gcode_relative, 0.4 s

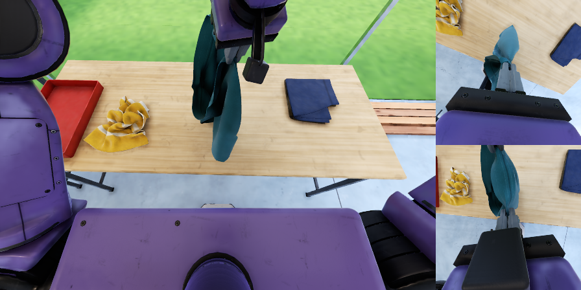R 424 -30 516, 47 12 -87, 23 -97 -1, 6. L 553 1 532, 12 3 -99, 23 -97 0, 4. Base. Head 0 64. Camera 112 1 733, 44 0 -90, 0 -100 0

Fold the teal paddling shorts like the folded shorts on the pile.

T1 G91 G1 X-0.2 Y-0.7 Z-0.5 A0.0 B0.0 C0.0 S4.7
T2 G91 G1 X-0.3 Y-0.7 Z0.4 A0.0 B0.0 C0.0 S5.3
